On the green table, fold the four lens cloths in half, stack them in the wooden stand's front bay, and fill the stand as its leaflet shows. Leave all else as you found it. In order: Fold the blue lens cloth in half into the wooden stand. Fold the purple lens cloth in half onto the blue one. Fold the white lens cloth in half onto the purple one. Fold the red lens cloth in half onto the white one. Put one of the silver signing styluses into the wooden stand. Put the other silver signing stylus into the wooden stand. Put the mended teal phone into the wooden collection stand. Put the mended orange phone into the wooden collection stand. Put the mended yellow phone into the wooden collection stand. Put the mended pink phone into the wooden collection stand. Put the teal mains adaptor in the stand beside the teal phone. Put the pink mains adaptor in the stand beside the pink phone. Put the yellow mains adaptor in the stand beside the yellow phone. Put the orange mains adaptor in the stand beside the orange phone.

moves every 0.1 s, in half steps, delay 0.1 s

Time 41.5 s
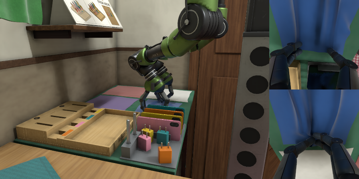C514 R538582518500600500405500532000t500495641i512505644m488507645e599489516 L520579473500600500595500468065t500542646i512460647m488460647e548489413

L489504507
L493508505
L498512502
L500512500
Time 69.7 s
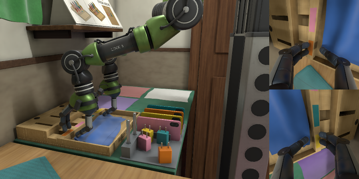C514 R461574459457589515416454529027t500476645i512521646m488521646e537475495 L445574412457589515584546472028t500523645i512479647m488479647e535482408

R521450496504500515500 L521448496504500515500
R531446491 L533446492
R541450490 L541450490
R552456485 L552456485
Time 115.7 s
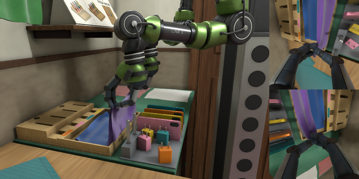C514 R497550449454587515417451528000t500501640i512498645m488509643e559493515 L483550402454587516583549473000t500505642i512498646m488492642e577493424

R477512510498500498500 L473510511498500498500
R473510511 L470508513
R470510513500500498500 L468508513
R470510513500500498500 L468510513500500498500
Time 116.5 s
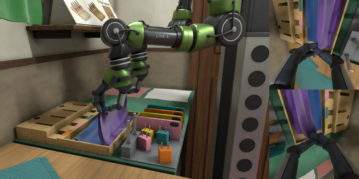C514 R488554452456588515416453528000t500501640i512498645m488509643e555492514 L474554405456588515584547472000t500505642i512498646m488492642e568494421

R477520510 L477520510
R477522510500500498500 L477522510500500498500
R479522510500500498500 L477522510500500498500
R479522510498500498500 L477522510
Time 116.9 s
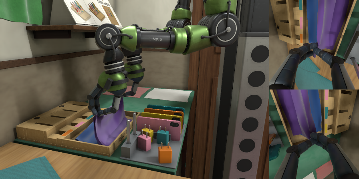C514 R484558453457589515416454528000t500501640i512498645m488509643e553491512 L470558406457589515584546472000t500505642i512498646m488492642e564494420

R481524510498500498500 L479522510498500498500
R479524510498500498500 L479522510498500498500
R479522510 L479522510
R479522508498500498500 L479522510498500498500
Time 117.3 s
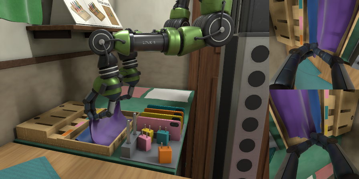C514 R480562454458590514415456529000t500501640i512498645m488509643e550490511 L466562408458590514585544472000t500505642i512498646m488492642e559494419

R481522508 L479522508t500482490
R481524510498500498500 L479524508498500498500
R481524508500500498500 L479524508500500498500
R481524508500500498500 L481524510500500496500
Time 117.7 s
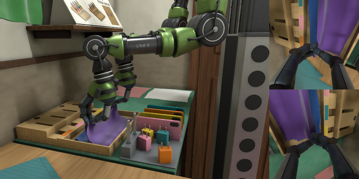C514 R477566456459590513415457529000t500501640i512498645m488509643e547490510 L462566409459590513586543471000t500505642i512498646m488492642e554494418

R481524508498500496500 L481524510
R481524510 L479524508498500496500
R481524508498500496500 L481524508
R481524510 L481524508498500496500
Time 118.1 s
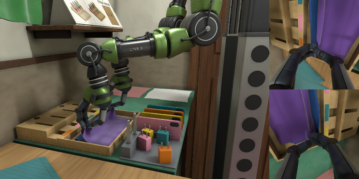C514 R474570457461591513414459529000t500501640i512498645m488509643e544488508 L458570410461591513587541471000t500505642i512498646m488492642e549493418

R481526510498500496500 L483524508
R483522508 L483522508498500496500
R485520506498500496500 L485520506
R489516505 L487514507498500498500
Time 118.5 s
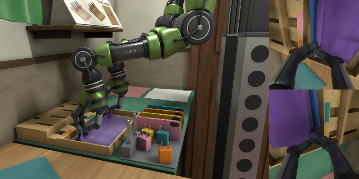C514 R470574458463592512413461530000t500501640i512498645m488509643e540487506 L455574411463592513587539471000t500505642i512498646m488492642e544492417

R491512505498500498500 L491512505498500498500
hold
hold
Lt500481489m500510496
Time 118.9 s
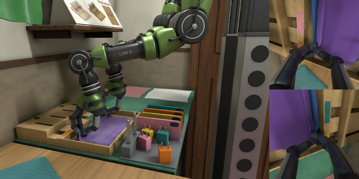C514 R469576458464593512412462530000t500501640i512498645m488509643e538486506 L454576412464593512588538471000t500505642i512499646m488492642e541492417

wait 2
Rt500512494i500485491m500492497 Lt500484491i500518490m500508497
Rt500498500i500499497m500499500 Lt500497498i500503496m500500501
Rt500483505i500516501m500508503 Lt500511502i500487499m500490503
Rt500478505i500516500m500512503 Lt500517504i500487500m500487504
Rt500477505i500516501m500512503 Lt500519504i500481501m500487503
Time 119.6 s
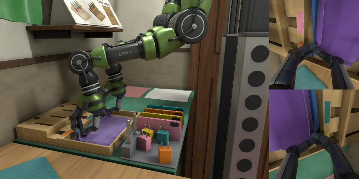C514 R469576458464593512412462530000t500495642i512504645m488512645e538486506 L454576412464593512588538471001t500509642i512494645m488488645e541492417

Rt500486502i500513501m500507501 Lt500511502m500493501
Rt500491502 Lt500504500i500492500m500498500
Rt500498501 Li500498500
Rt500501500 Lt500499500
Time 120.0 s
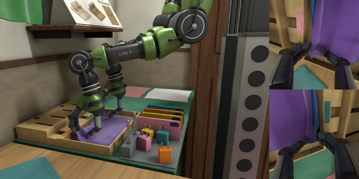C514 R469576458464593512412462530027t500476646i512520646m488521646e538486506 L454576412464593512588538471027t500523645i512479646m488479646e541492417

R502494500 L502494500
R502490500 L502488500
R502484500t500501500 L502484502
R502478502 L504478502
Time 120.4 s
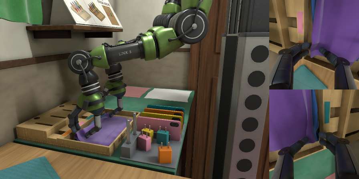C514 R469575458464593512412462530026t500477645i512521647m488521646e538486506 L454575411464593512588538471026t500522645i512479646m488479646e541492417

R504472502 L504472500
R510466503496500498500 L508466497502500496500
R518462502492500497500 L513460491505500494500
R526466499489500495500t500502500i500499500m500499500 L523464490507500491500t500498500i500501500m500501500
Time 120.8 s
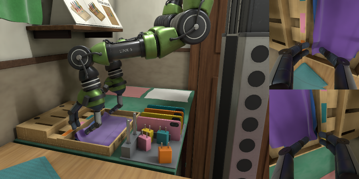C514 R470571458465593511412463530026t500478646i512521647m488521646e541487508 L455571411465593513588537471026t500522645i512479646m488479646e543492417

R533476495487498495500t500506498i500496499m500496499 L531474491507502487500t500494498i500504499m500504499
R538486488485498492500t500505500i500495500m500495500 L541486494508502483500t500495500i500505500m500505500
R542494480483498488500t500504500 L550494499506502479500t500496500
R543498474479498486500t500503501i500496501m500496501 L556498502507502477500t500498501i500504501m500504501
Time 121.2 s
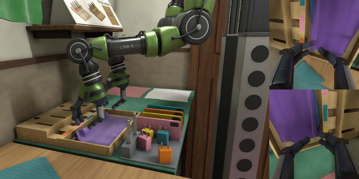C514 R475567457468595504411468532018t500482645i512517646m488518646e545489511 L460567410472595517591532472018t500517645i512482646m488482646e544492417

R543498472480498484500t500504500i500496500m500496500 L556498506507502475500t500496500i500504500m500504500
R541500476480498484500t500505500i500495500m500495500 L550500505507502477500t500496500i500505500m500505500
R534502484480496484500i500495500m500495500 L538504502506502479500t500496500i500505500m500505500
R527508489482496484500t500506498i500495498m500495498 L526508501506502485500t500497499i500503499m500503499
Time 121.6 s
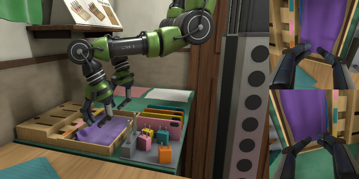C514 R482567452476597493408480534009t500487645i512513647m488513647e546490513 L468567410485597520594521472010t500514645i512487647m488487647e544492417

R521518494482496484500t500502500i500498500m500497500 L516510498503502488500t500489495i500509496m500509496
R514518498485498486500t500506498i500495498m500495498 L510508499503502492500t500497499i500503499m500503499
R508512499t500499501i500500501m500500501 Lt500492497i500507498m500507498
Rt500504499i500497499m500497499 L504502500t500490495i500509497m500509497
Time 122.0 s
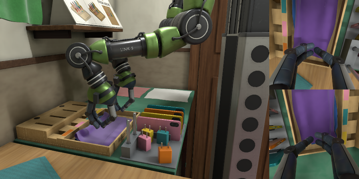C514 R485570450484597483406491534000t500491644i512508646m488509646e545490513 L471569410492597523595515471000t500507643i512493645m488493645e542492416

Rt500497501i500502501m500502501 Lt500503501i500498501m500498501
R504500502 Lt500507504i500495503m500495503
Rt500497501 Lt500507504
Lm500497501
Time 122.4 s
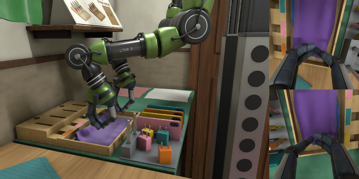C514 R485570450485597482406492534002t500490645i512509646m488509646e545490513 L471569410492597523595515471000t500509644i512492646m488492646e542492416

hold
R502500502 L500500502i500499500m500499500
R500502502 L500502502
R498506502 L500508502
R496512504 L498514502
